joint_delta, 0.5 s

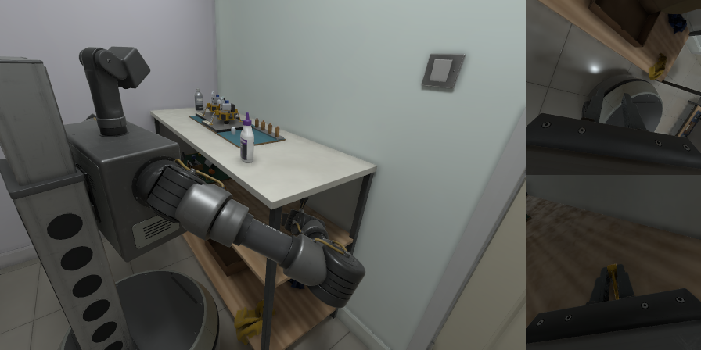R joints 48 60 -72 113 -16 -25 -104, 581 -256 532, 70 46 -55, 54 -84 -2, 14. L joints 73 77 -125 130 -25 -17 -56, 284 324 427, 13 -44 -89, 2 -90 44, 31. Torso joints 380. Camera -169 -702 1146, 69 58 -43, 66 -75 4

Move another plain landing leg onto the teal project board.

R487602515441603766454494
